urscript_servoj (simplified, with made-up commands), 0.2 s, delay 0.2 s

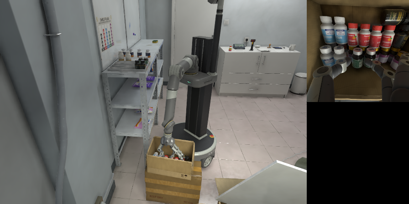R joints -27 81 1 82 9 8 -114, 575 278 506, 13 11 -98, -62 79 0, 40, tips 0 -33 176, 30 122 160, 0 30 178, -30 124 157. Torso joints 739. Base. Camera 1325 1140 1577, -53 -72 -46, -80 60 -3
servoj([-0.4687, 1.4202, 0.0130, 1.4330, 0.1620, 0.1391, -1.9958])
rq_move(189)
set_thumb([0.000, -0.033, 0.176])
set_index([0.030, 0.122, 0.160])
set_middle([0.000, 0.030, 0.178])
set_ring([-0.030, 0.124, 0.157])
set_torso([0.739])
set_base([0.000, 0.000, 0.0000])

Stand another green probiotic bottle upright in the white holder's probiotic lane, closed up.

servoj([-0.5183, 1.4822, -0.0360, 1.3740, 0.3306, 0.1380, -1.9827])
set_index([0.030, 0.126, 0.156])
set_base([0.000, 0.000, 0.0001])
